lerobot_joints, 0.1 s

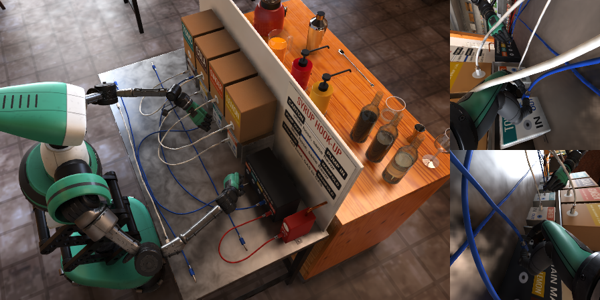R joints 41 45 -22 88 84 -58 -96, 637 -253 850, 68 2 -74, 0 100 3, 3, tips 17 33 107, 19 58 107, 6 45 62, -10 43 56, -22 42 51. L joints 56 37 -45 93 70 -51 -69, 636 93 864, 64 -4 -77, 0 100 -4, 2, tips 19 -35 107, 20 -59 108, 6 -45 62, -10 -43 55, -22 -42 50. Torso joints 200. Base. Camera 284 -881 2192, 22 51 -83, 91 -41 0
{"right_j1.pos": 41.5, "right_j2.pos": 44.7, "right_j3.pos": -22.1, "right_j4.pos": 87.6, "right_j5.pos": 84.1, "right_j6.pos": -58.0, "right_j7.pos": -96.1, "right_grip.pos": 3, "right_thumb_x.pos": 17.3, "right_thumb_y.pos": 33.3, "right_thumb_z.pos": 107.3, "right_index_x.pos": 18.5, "right_index_y.pos": 57.8, "right_index_z.pos": 107.4, "right_middle_x.pos": 6.3, "right_middle_y.pos": 44.9, "right_middle_z.pos": 62.3, "right_ring_x.pos": -10.4, "right_ring_y.pos": 42.8, "right_ring_z.pos": 55.9, "right_little_x.pos": -21.9, "right_little_y.pos": 41.5, "right_little_z.pos": 50.8, "left_j1.pos": 55.8, "left_j2.pos": 37.1, "left_j3.pos": -44.7, "left_j4.pos": 92.7, "left_j5.pos": 70.0, "left_j6.pos": -51.1, "left_j7.pos": -69.4, "left_grip.pos": 2, "left_thumb_x.pos": 18.7, "left_thumb_y.pos": -35.1, "left_thumb_z.pos": 106.6, "left_index_x.pos": 19.6, "left_index_y.pos": -59.2, "left_index_z.pos": 108.3, "left_middle_x.pos": 6.5, "left_middle_y.pos": -45.5, "left_middle_z.pos": 61.5, "left_ring_x.pos": -10.1, "left_ring_y.pos": -43.4, "left_ring_z.pos": 55.2, "left_little_x.pos": -22.1, "left_little_y.pos": -42.5, "left_little_z.pos": 50.2, "t1.pos": 200.2, "forward.pos": 0.0, "left.pos": 0.0, "turn_left.pos": 0.0}

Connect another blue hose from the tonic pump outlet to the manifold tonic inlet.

{"right_j1.pos": 42.4, "right_j2.pos": 43.9, "right_j3.pos": -22.6, "right_j4.pos": 86.3, "right_j5.pos": 83.8, "right_j6.pos": -58.1, "right_j7.pos": -96.6, "right_grip.pos": 0, "right_thumb_x.pos": 18.9, "right_thumb_y.pos": 44.4, "right_thumb_z.pos": 102.2, "right_index_x.pos": 20.4, "right_index_y.pos": 47.0, "right_index_z.pos": 100.5, "right_middle_x.pos": 6.3, "right_middle_y.pos": 44.8, "right_middle_z.pos": 62.3, "right_ring_x.pos": -10.6, "right_ring_y.pos": 42.8, "right_ring_z.pos": 55.9, "right_little_x.pos": -21.3, "right_little_y.pos": 41.5, "right_little_z.pos": 50.8, "left_j1.pos": 55.5, "left_j2.pos": 36.4, "left_j3.pos": -45.1, "left_j4.pos": 91.6, "left_j5.pos": 69.5, "left_j6.pos": -50.3, "left_j7.pos": -70.0, "left_grip.pos": 0, "left_thumb_x.pos": 19.2, "left_thumb_y.pos": -45.9, "left_thumb_z.pos": 100.8, "left_index_x.pos": 20.1, "left_index_y.pos": -48.3, "left_index_z.pos": 102.2, "left_middle_x.pos": 6.4, "left_middle_y.pos": -45.4, "left_middle_z.pos": 61.6, "left_ring_x.pos": -10.7, "left_ring_y.pos": -43.4, "left_ring_z.pos": 55.3, "left_little_x.pos": -21.7, "left_little_y.pos": -42.5, "left_little_z.pos": 50.3, "t1.pos": 200.2, "forward.pos": 0.1, "left.pos": 0.0, "turn_left.pos": 0.0}
